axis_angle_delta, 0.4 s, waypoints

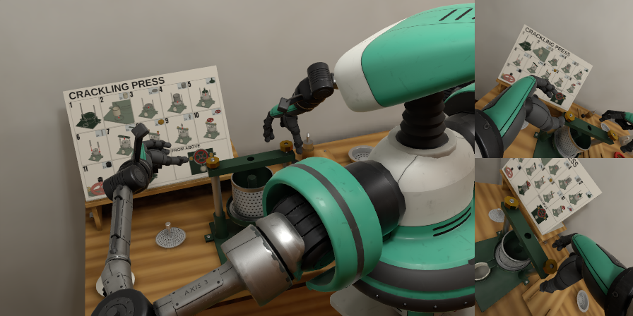R 486 -71 261, -1 0 -100, 98 19 -1, 85, tips 15 -3 125, 23 96 126, 7 96 126, -10 40 66, -22 39 60. L 528 209 322, 15 -89 -42, -99 -17 0, 53, tips 14 -13 125, 23 -80 126, 6 -81 126, -10 -40 66, -21 -39 60. Base. Camera -428 589 977, 72 -41 -56, -54 -84 -7

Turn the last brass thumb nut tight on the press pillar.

right position: 0.8 0.1 0.0; rotation: -0.06 -0.99 -0.11 0.4; gripper: 8.4; thumb: 0.0 0.0 0.0; index: 0.0 0.0 0.0; middle: 0.0 0.0 0.0; ring: 0.0 0.0 -0.1; little: 0.0 0.0 0.0
left position: 0.0 0.0 0.0; gripper: 5.3; thumb: 0.0 0.0 0.0; index: 0.0 0.0 0.0; middle: 0.0 0.0 0.0; ring: 0.0 0.0 0.0; little: 0.0 0.0 0.0
base: 0.0 0.0 0.0
